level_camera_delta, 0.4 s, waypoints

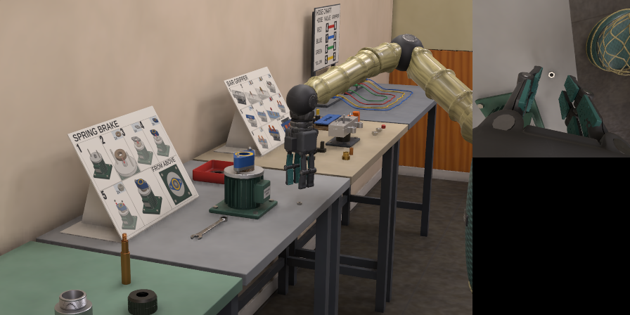R 182 605 2114, 0 100 0, 61 0 -80, 41. Camera 680, 0 25 97, 100 0 0

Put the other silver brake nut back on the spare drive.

R500528500500487500503
